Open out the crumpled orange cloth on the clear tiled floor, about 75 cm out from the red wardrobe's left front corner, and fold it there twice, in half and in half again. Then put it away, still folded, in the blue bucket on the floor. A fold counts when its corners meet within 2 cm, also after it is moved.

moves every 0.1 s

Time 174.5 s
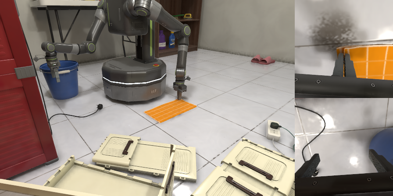C525 R345605551500600500439500579110e390560607 L563658576502600503547502412002e565535600

L500499500500500500540
L500499500500500499540
L501500500499500499535
L500500500
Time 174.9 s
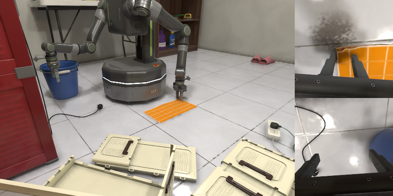C525 R345605551500600500439500579110e390561607 L563658576502600503547502412042e565535600

hold
hold
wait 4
L500498500501501500500
L501490498506504500500
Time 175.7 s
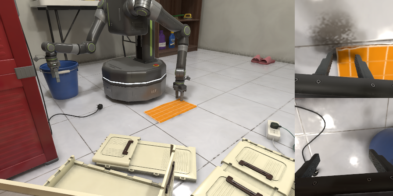C525 R345605551500600500439500579110e390561607 L563657576503600503547502412048e565534600

L504481496511507500500
L508478493513514501500
L511481490513522502500
L511488489508528503500
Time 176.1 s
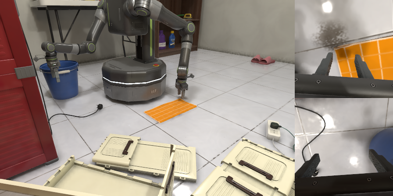C525 R345605551500600500439500579110e390560607 L566649574504598521527519406048e572529592

L510495490503532506500
L510498491500534507500
L510499490499535508500
L510500491499535508500
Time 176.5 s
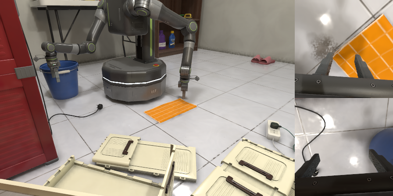C525 R345605551500600500439500579110e390561607 L570648570505598521482521404048e574527587

L510500491499534508500
L509500490498533508500
L509500491498531507500
L507500494498524505500
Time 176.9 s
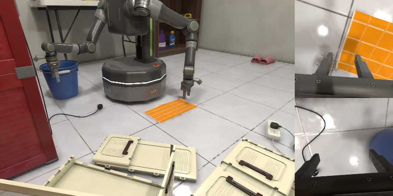C525 R345605551500600500439500579110e390561607 L575648565503599516431514428048e575526585

L505499496498516504500
L503499498499509502500
hold
hold
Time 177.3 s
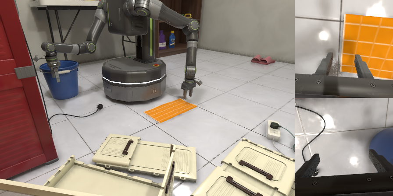C525 R345605551500600500439500579110e390561607 L576648564502599514421510440048e576526584

hold
L499503500496499502500
L499506499492499504500
L499510499489499505500
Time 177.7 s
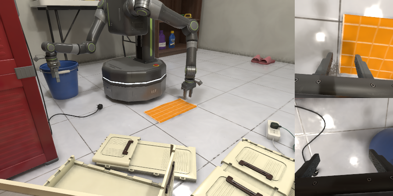C525 R345605551500600500439500579110e390561607 L576649564499600509421504439048e575527586

L498513499488499505500
L499517499491499503500
L500519499496500501500
L500516499498500500500
